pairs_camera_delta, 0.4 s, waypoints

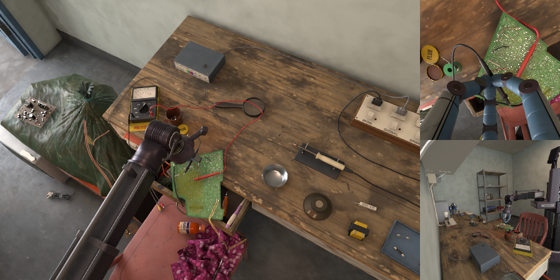R -63 53 1086, 24 26 94, 4 96 -28, 0, tips 0 -5 147, 9 6 145, -7 4 146. Camera 1059, -10 -46 -88

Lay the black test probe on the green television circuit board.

position x=+0 y=+2 z=+3 rotation rx=+0.3 ry=+0.1 rz=+0.6 grip=-1 thumb thumb_x=+0 thumb_y=+6 thumb_z=-3 index index_x=-5 index_y=-3 index_z=-3 middle middle_x=+6 middle_y=-4 middle_z=-3
